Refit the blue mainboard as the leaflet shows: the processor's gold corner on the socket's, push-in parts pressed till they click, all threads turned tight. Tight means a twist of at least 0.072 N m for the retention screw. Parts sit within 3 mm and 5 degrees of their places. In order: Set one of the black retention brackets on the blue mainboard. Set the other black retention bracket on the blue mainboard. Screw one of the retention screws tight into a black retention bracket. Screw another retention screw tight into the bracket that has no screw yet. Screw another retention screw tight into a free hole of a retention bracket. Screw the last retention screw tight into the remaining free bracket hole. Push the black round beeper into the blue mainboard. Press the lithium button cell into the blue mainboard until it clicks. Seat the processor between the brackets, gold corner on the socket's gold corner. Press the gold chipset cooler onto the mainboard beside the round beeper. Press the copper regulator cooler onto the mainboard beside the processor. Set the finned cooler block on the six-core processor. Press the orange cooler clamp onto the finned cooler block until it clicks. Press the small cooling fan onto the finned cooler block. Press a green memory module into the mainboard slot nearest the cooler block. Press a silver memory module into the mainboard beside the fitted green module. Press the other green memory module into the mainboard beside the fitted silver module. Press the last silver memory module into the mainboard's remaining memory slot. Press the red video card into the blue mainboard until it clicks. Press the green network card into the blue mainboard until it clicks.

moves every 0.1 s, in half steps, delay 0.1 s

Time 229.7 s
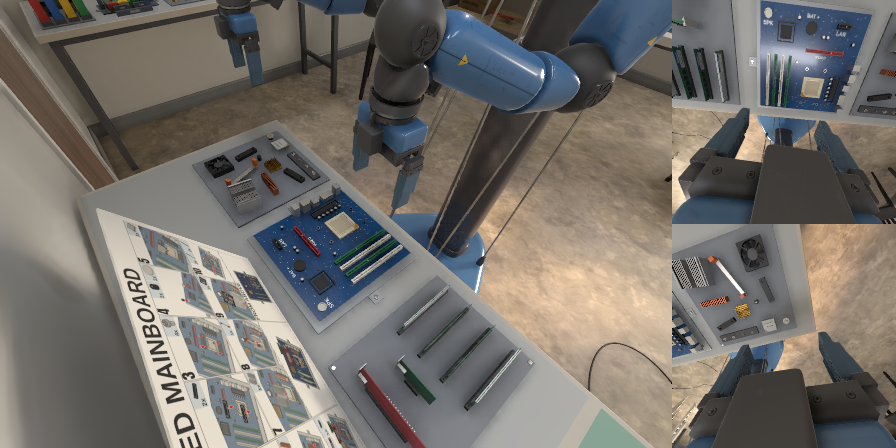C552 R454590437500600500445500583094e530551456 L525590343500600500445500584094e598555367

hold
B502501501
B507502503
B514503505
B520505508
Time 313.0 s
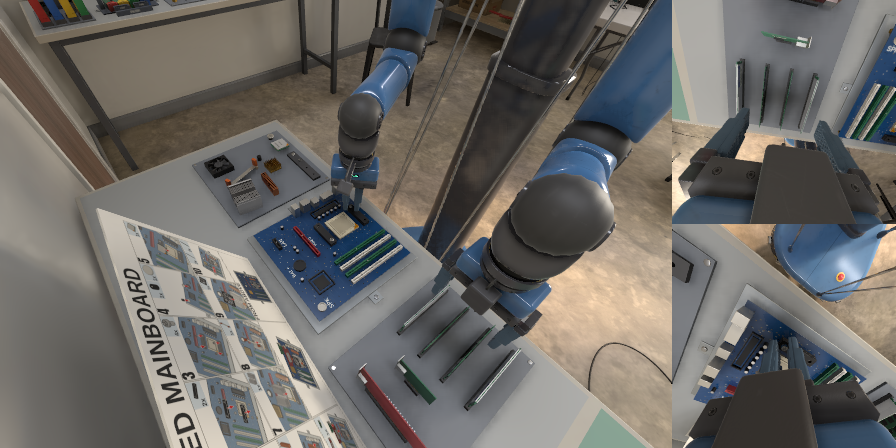C552 R518634369500600500600500508015e548575443 L557612296500600500438500579094e610575351

R500500500500392500500
R500500500500390500500
R500498500500390500500
R501498502500390500500
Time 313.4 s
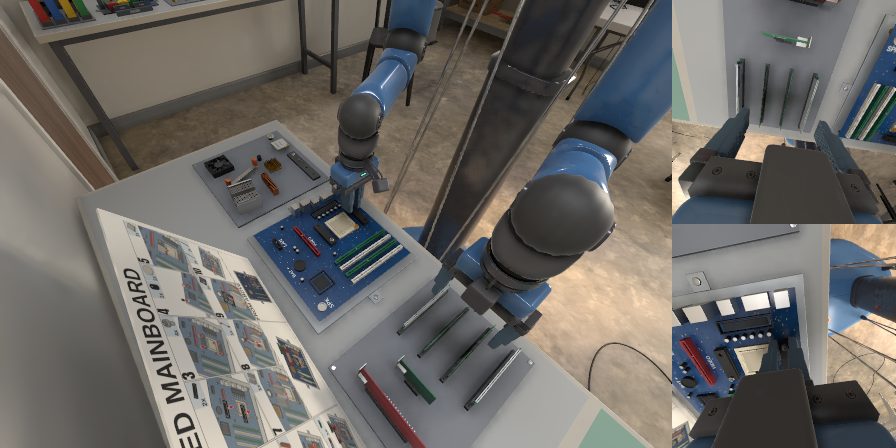C552 R518634369500600500562500579015e548575443 L557612296500600500438500579094e610575351

R500500500500390500500
R500500500500392500500
R500500500500392500500
R500500500501390502500
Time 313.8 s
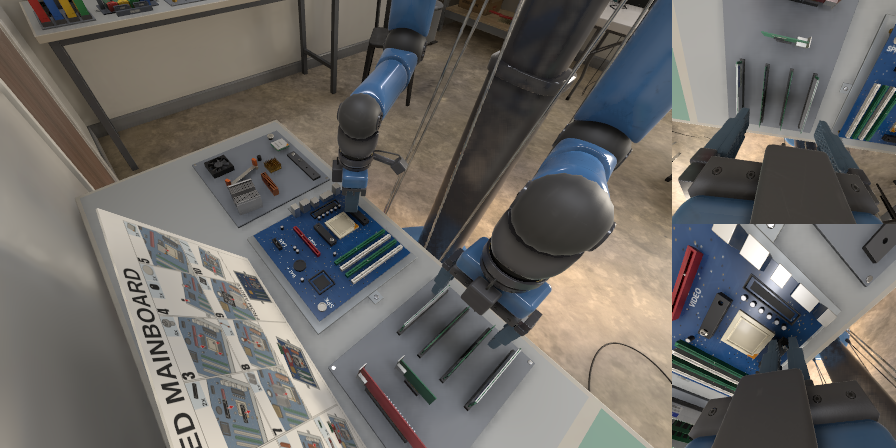C552 R518634369500600500484500599015e548575443 L557612296500600500438500579094e610575351

R500500500501390502500
R500498500500390500500
R501498502500390500500
R501500502500390500500
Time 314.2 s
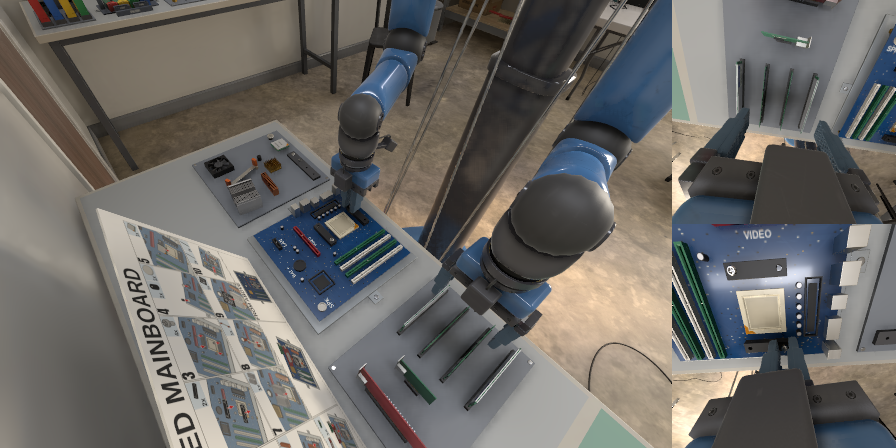C552 R518633369500600500416500554015e548575443 L557612296500600500438500579094e610575351

R500500500500390500500
R500500500500390500500
R500500500500392500500
R500500500500392500500
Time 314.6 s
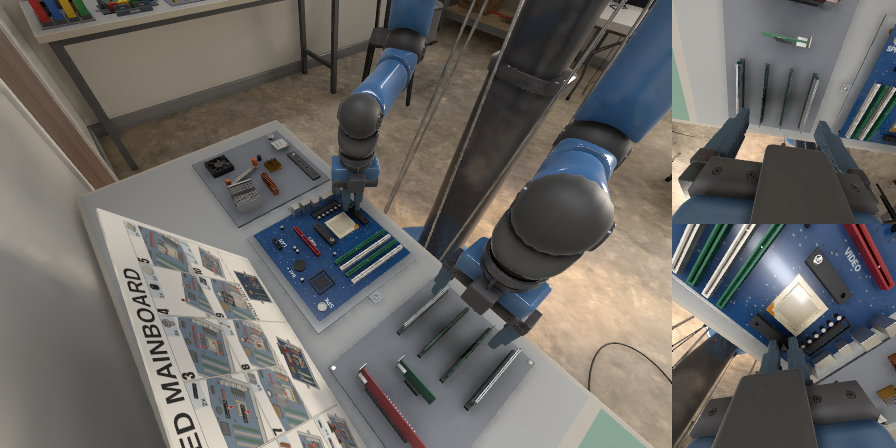C552 R518634369500600500404500474015e548575443 L557612296500600500438500579094e610575351

R500500500501390502500
R500500500501390502500
R500498500500390500500
R500498500500390500500
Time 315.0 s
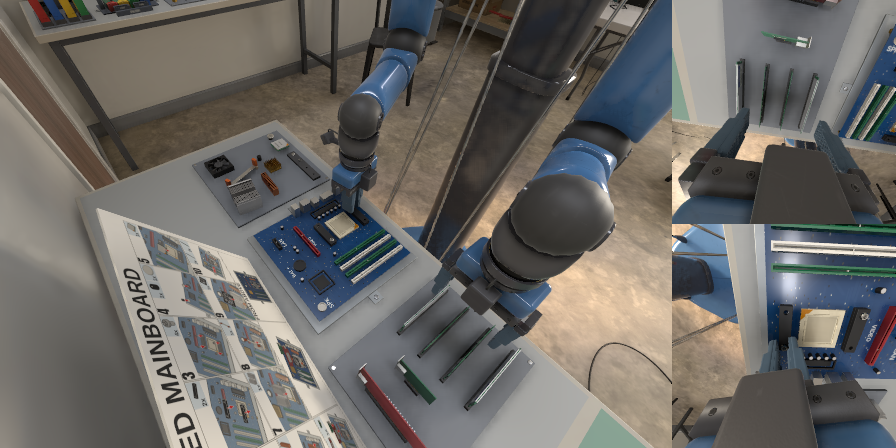C552 R518634369500600500455500411015e548575443 L557612296500600500438500579094e610575351

R500500500500390500500
R500500500500390500500
R500500500500392500500
R500500500500392500500
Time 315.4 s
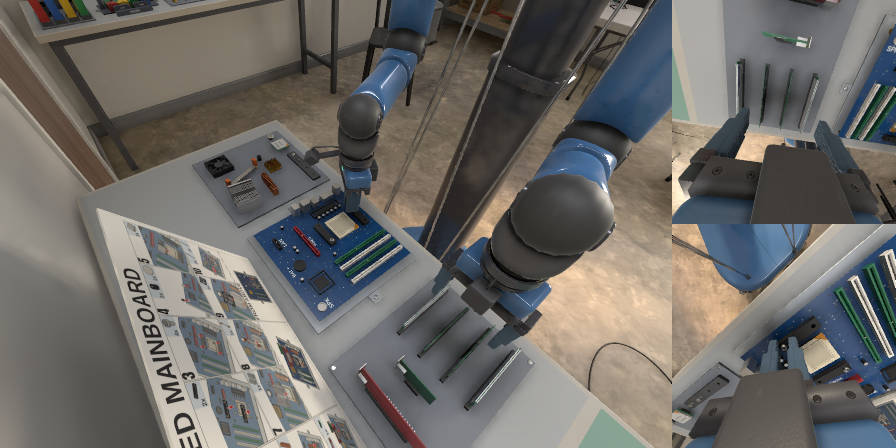C552 R518634369500600500536500407015e548575443 L557612296500600500438500579094e610575351

R500500500500398500500
R500498500500436500500
R500498500500478500500
hold
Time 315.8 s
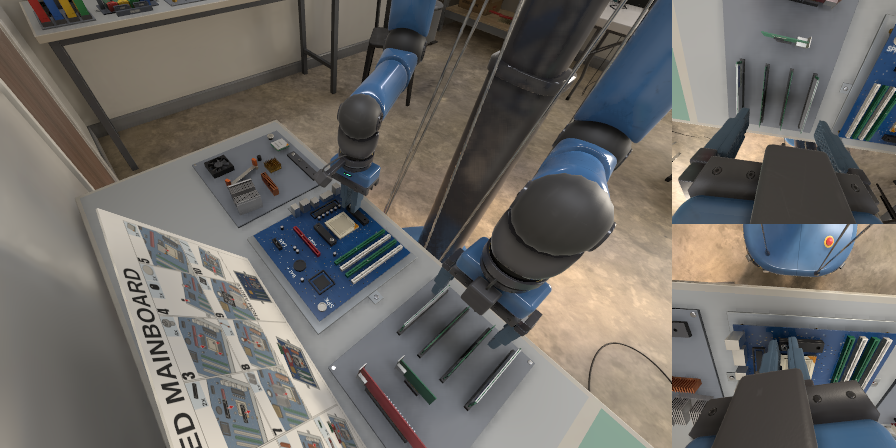C552 R518634369500600500582500442015e548575443 L557612296500600500438500579094e610575351

hold
R500500500500500500485
hold
hold
hold
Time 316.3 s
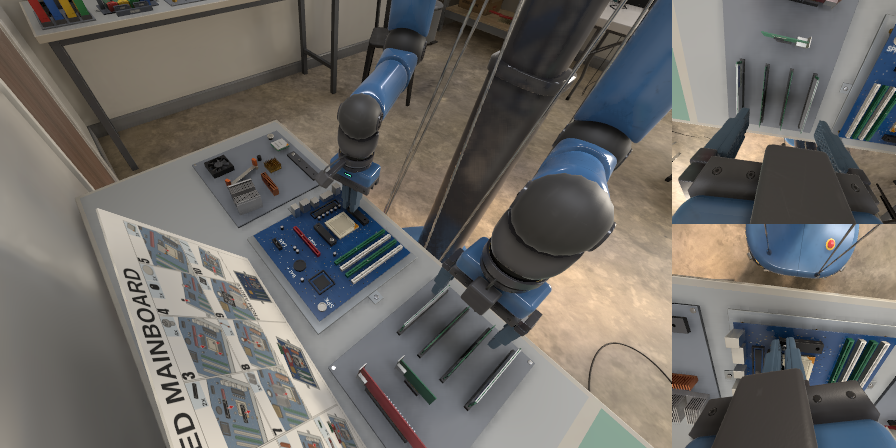C552 R518634369500600500582500443008e548575443 L557612296500600500438500579094e610575351

R500500500500508500500
R500500500500546500500
R500500500500588500500
R500500500500606500500
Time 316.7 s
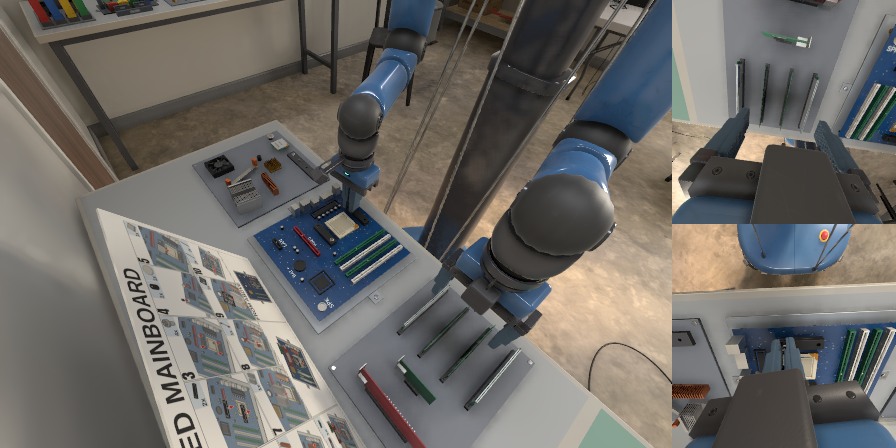C552 R518634369500600500558500418008e548575443 L557611296500600500438500579094e610575351

R500500500500608500500
R502500499500610500500
R502500499500610500500
R502500499500610500500
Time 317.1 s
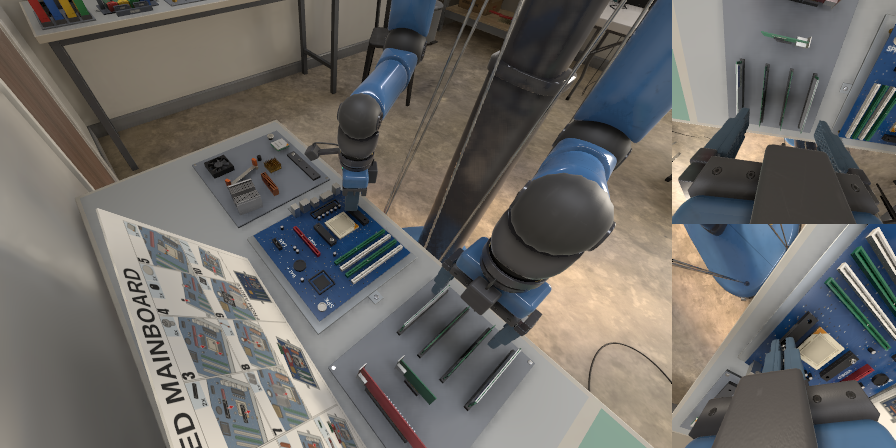C552 R517634369500600500489500401008e548575443 L557611296500600500438500579094e610575351

R502500499500610500500
R502500499500610500500
R502500499500610500500
R502500499500610500500
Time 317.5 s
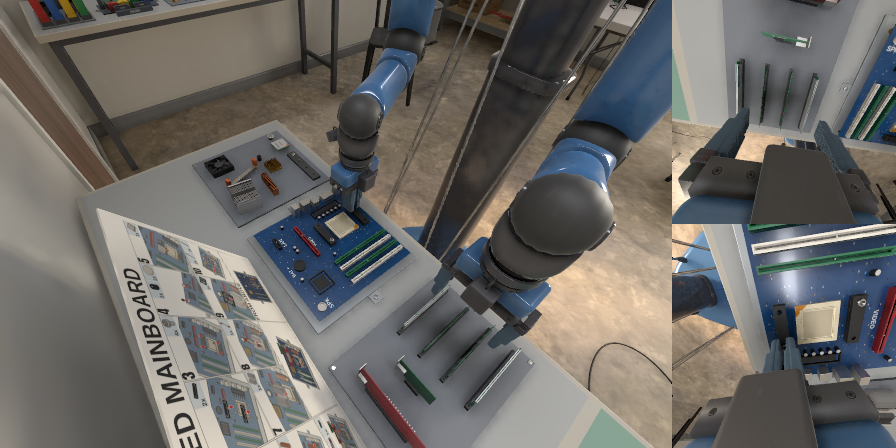C552 R518634369500600500413500451008e548575443 L557611296500600500438500579094e610575351

R502500499500608500500
R502500499498610501500
R499498498498610501500
R499498498500610500500
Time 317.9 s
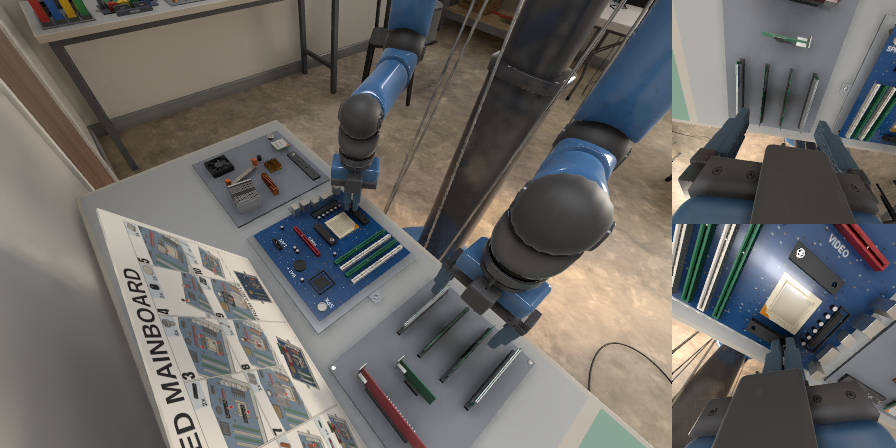C552 R518634369500600500405500531008e548575443 L557611296500600500438500579094e610575351

R499498498499610498500
R499498498500610500500
R499498498500608500500
R499498498498610501500
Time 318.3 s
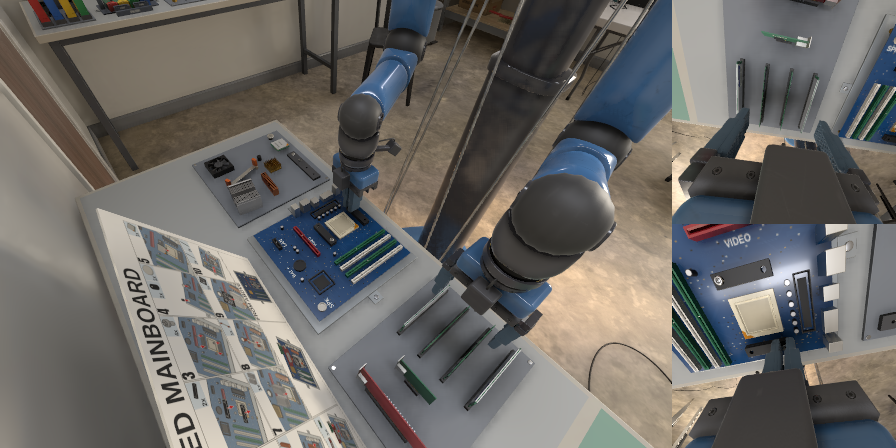C552 R518634369500600500459500591008e548575443 L557611296500600500438500579094e610575351

R500498500498610501500
R500498500498610501500
R500498500500610500500
R500498500500610500500
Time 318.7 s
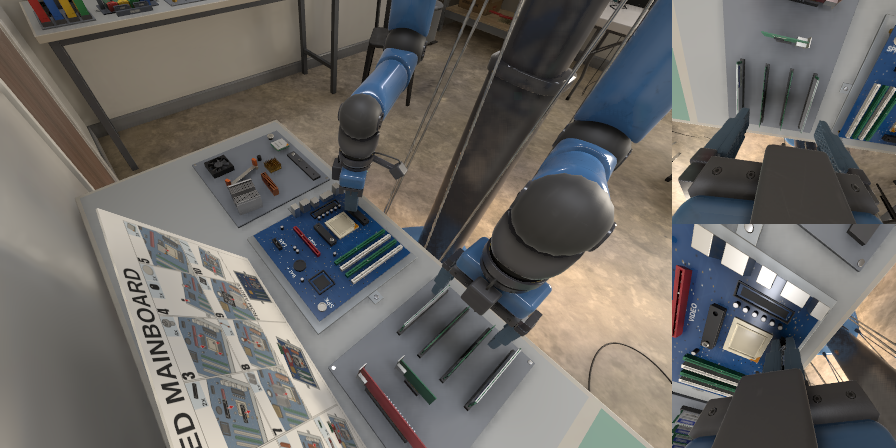C552 R518634369500600500540500592008e548575443 L557612296500600500438500579094e610575351

R500498500500610500500
R500498500500610500500
R500498500500610500500
R500498500500610500500
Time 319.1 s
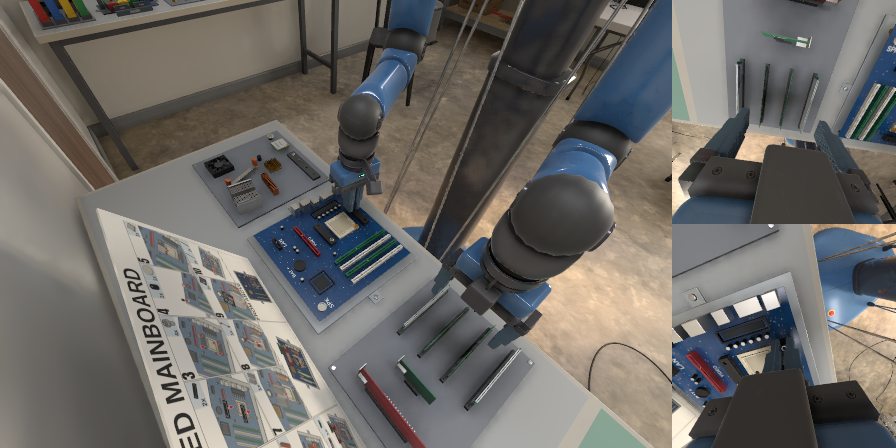C552 R518634369500600500595500532008e548575443 L557612296500600500438500579094e610575351

R500498500500602500510
R500498500500562500507
R500498500500522500500
hold
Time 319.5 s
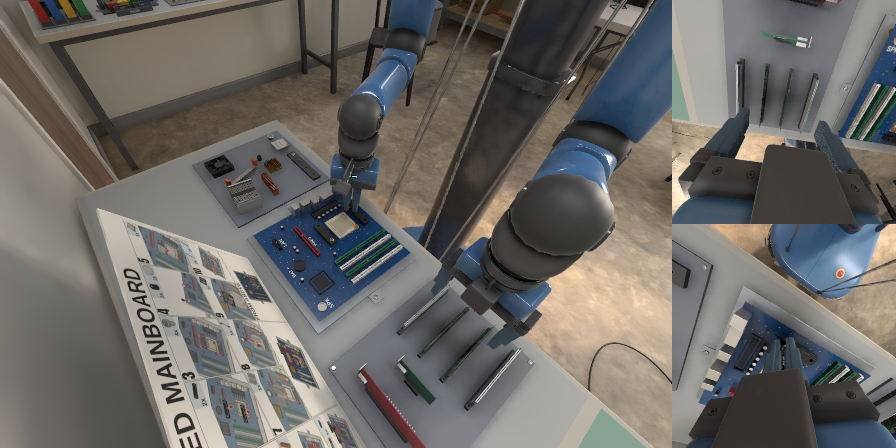C552 R518634369500600500599500484009e548575443 L557612296500600500438500579094e610575351

hold
hold
R501500502500492500500
R501500502500454500500
R500500500500412500500
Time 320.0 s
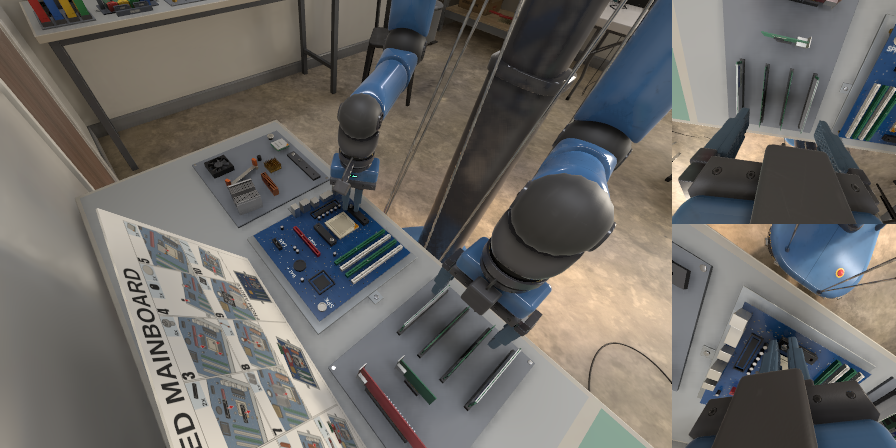C552 R518634369500600500599500485015e548575443 L557612296500600500438500579094e610575351

R500500500500394500500
R500500500500390500500
R500500500500390500500
R500500500500390500500
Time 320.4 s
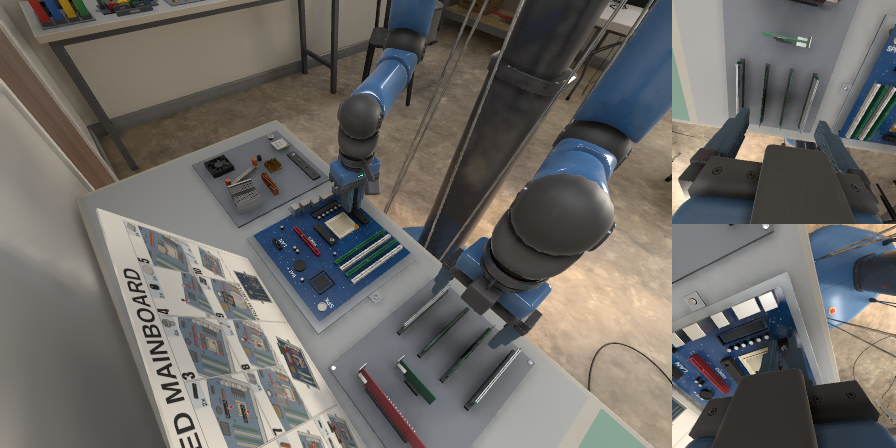C552 R518634369500600500577500564015e548575443 L557612296500600500438500579094e610575351

R500498500500390500500
R501498502500390500500
R501500502500392500500
R500500500500392500500
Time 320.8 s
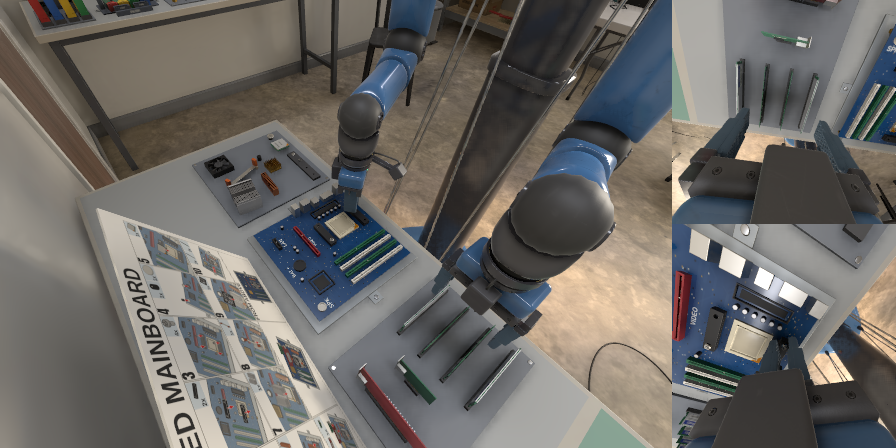C552 R518633369500600500504500600015e548575443 L557612296500600500438500579094e610575351

R500500500500390500500
R500500500500390500500
R500500500500390500500
R500500500500390500500
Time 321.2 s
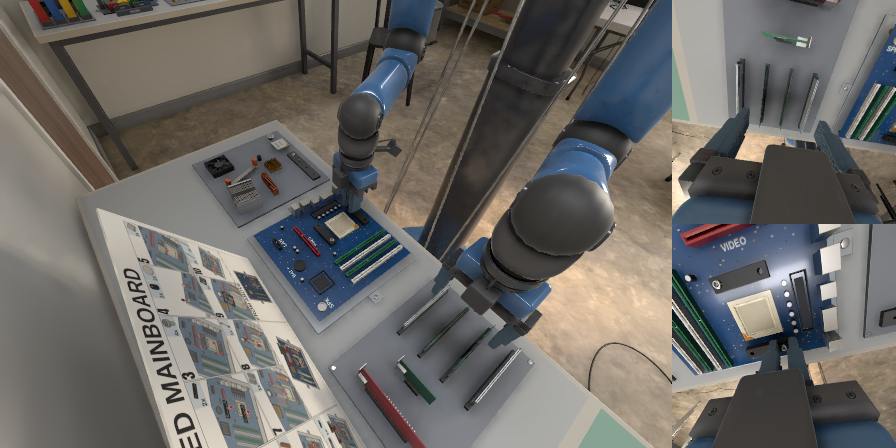C552 R518634369500600500429500570015e548575443 L557612296500600500438500579094e610575351

R500500500501390502500
R500498500501390502500
R500498500500390500500
R500500500500390500500
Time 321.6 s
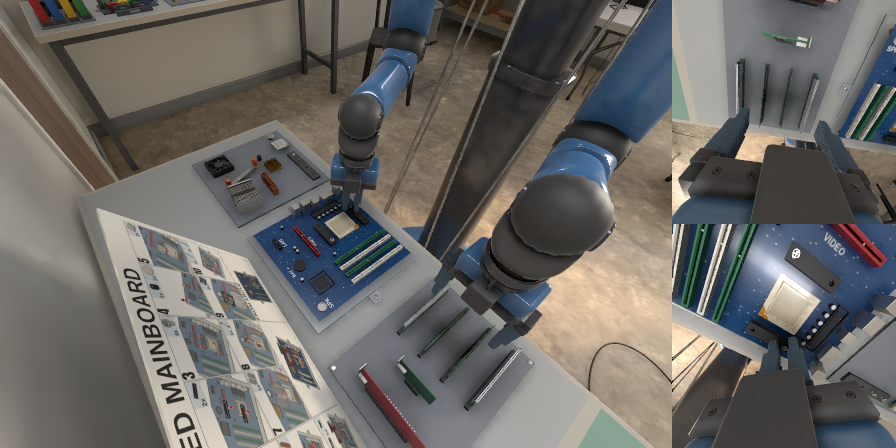C552 R518633369500600500400500494015e548575443 L557612296500600500438500579094e610575351

R500500500500392500500
R500500500500390500500
R500500500500390500500
R500500500500390500500
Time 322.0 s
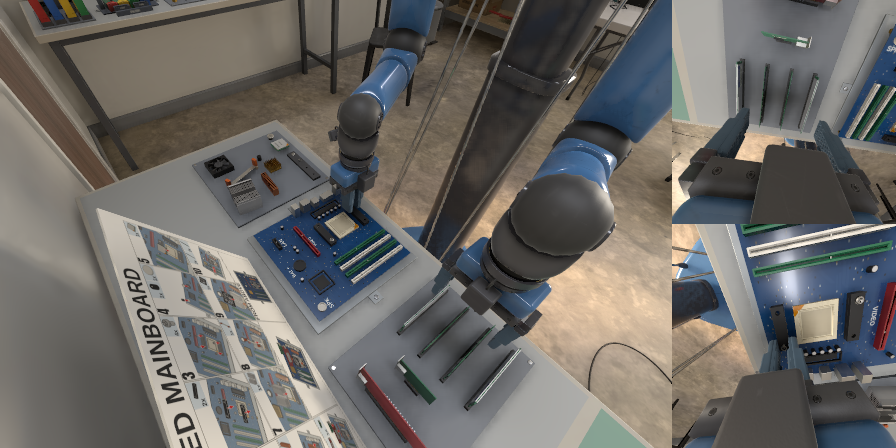C552 R518634369500600500437500422015e548575443 L557612296500600500438500579094e610575351

R500498500500392500500
R500498500500392500500
R500500500500390500500
R501500502500390500500
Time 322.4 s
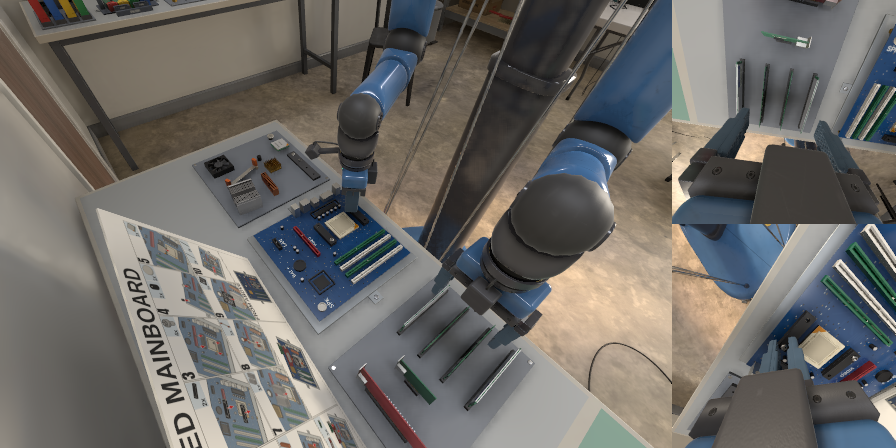C552 R518633369500600500505500400015e548575443 L557612296500600500438500579094e610575351

R500500500498390501500
R500500500498398501500
R500500500500436500500
hold
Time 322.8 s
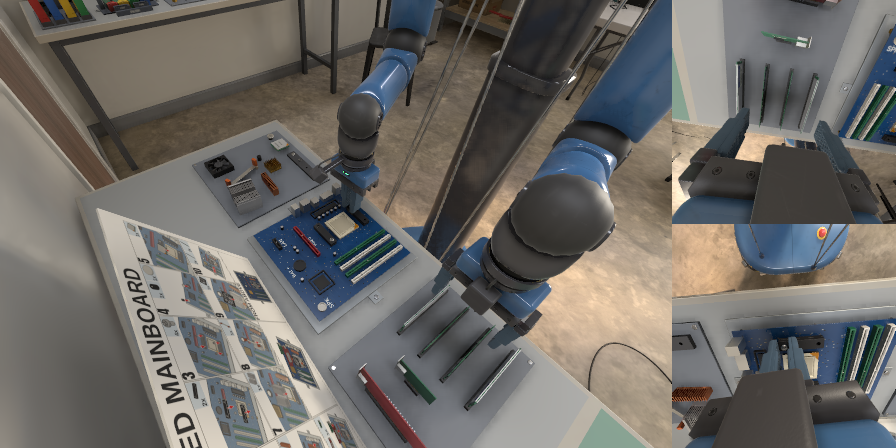C552 R518634369500600500576500435015e548575443 L557612296500600500438500579094e610575351

hold
hold
R501498502500500500485
hold
R500500500
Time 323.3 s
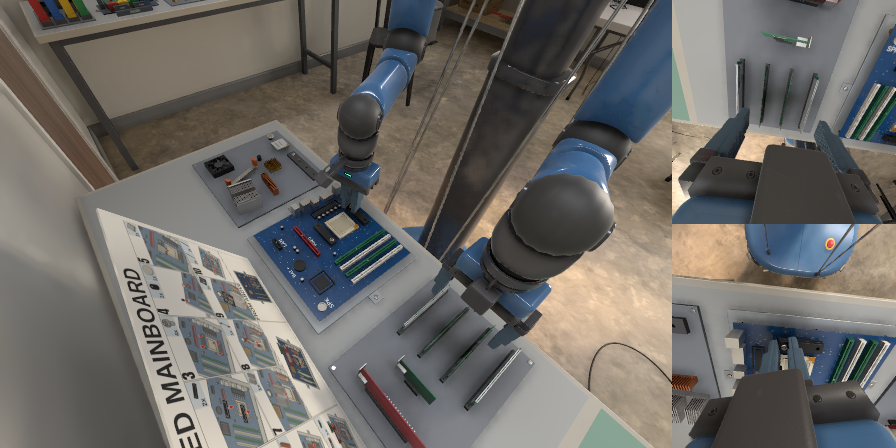C552 R518633369500600500582500443015e548575443 L557612296500600500438500579094e610575351

hold
hold
hold
R500500500500526500500
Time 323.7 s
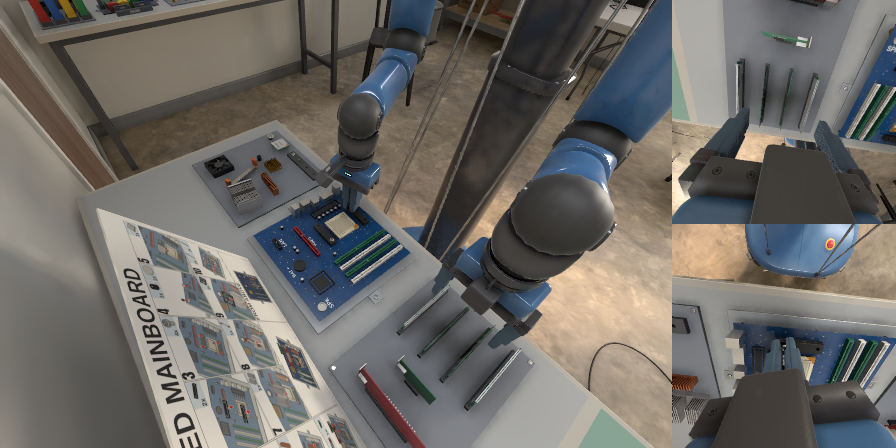C552 R518634369500600500582500443008e548575443 L557611296500600500438500579094e610575351

R500500500500570500500
R500500500500598500500
R500500500500608500500
R500500500500610500500
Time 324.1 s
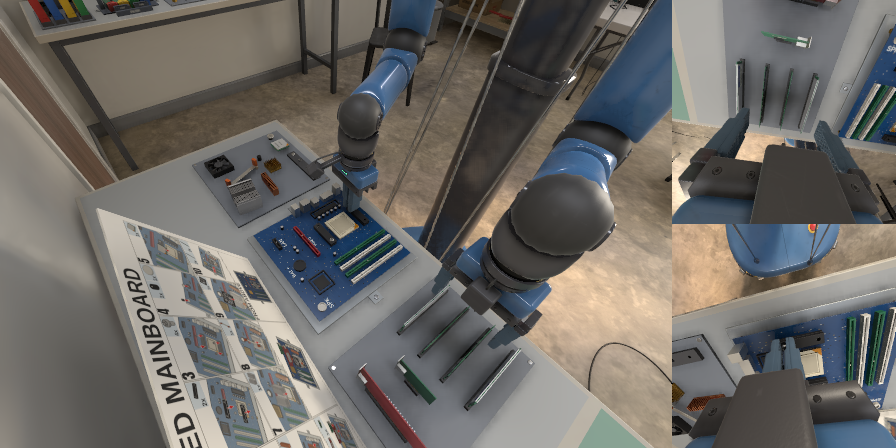C552 R518634369500600500540500408008e548575443 L557612296500600500438500579094e610575351

R500500500500610500500
R500500500500610500500
R500500500500610500500
R500500500500610500500
